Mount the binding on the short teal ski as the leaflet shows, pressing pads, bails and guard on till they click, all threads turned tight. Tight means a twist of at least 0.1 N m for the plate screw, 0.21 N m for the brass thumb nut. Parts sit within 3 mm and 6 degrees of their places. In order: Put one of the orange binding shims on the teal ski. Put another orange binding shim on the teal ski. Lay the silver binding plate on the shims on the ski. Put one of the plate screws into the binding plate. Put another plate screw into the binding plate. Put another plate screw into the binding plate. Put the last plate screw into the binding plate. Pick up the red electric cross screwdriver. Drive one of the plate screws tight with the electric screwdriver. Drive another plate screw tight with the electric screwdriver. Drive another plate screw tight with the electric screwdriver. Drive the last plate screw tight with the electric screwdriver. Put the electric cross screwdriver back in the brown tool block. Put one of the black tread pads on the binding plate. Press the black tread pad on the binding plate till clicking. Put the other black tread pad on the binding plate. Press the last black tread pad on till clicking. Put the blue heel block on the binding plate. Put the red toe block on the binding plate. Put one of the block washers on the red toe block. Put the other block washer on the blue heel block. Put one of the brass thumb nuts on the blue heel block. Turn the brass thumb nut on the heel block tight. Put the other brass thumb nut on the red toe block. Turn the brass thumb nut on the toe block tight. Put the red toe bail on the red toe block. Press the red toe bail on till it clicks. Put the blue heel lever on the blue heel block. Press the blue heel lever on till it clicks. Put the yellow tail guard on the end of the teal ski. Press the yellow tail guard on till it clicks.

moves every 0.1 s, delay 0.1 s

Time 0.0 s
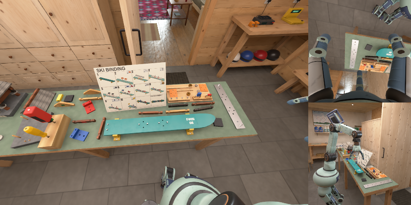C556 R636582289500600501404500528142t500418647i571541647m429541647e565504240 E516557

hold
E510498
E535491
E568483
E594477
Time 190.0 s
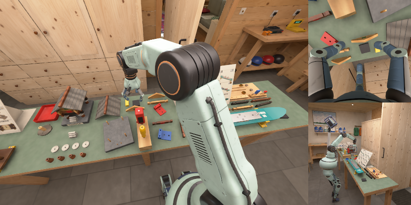C551 R469626368500600497421502562080t500452647i541524647m459524647e517534303 E491552

R489543532502512500500
R491540526502509501500
R495533517502506501500
R498525508501503500500
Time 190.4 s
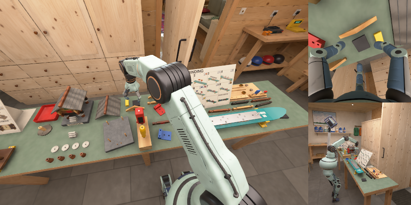C551 R465644381500600499433501575080t500452647i541524647m458524647e511552313 E491552

R499515503501501500500
R499509501
R500504500
hold
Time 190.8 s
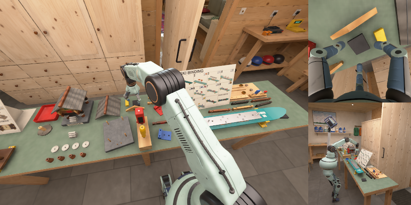C551 R464652384500600500436500576080t500452647i541524647m458524647e509558316 E491552

R500500500
hold
hold
R500501500500498500500
R500501500500495500500
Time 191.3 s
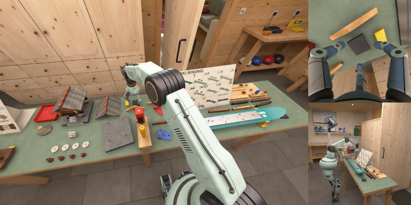C551 R464652384500600500435500576080t500452647i541524647m458524647e509558316 E491552

R501503499500488500500
R501505499500480500500
R501505499500475500500
R501506499499474500500
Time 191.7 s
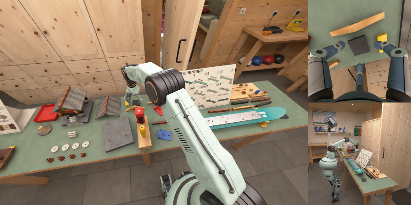C551 R464654384500600500420499560080t500452647i541524647m458524647e509558316 E491552

R501506499500478500500
R501507499500484500500
R500508500500492500500
R500512500500497500500
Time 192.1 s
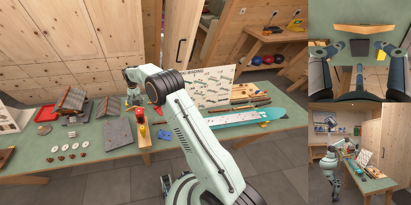C551 R465656383500600500406500534080t500452647i541524647m458524647e509558316 E491552

R500513500
R500512500
R500509500
R500505500t500505500i496497500m504497500
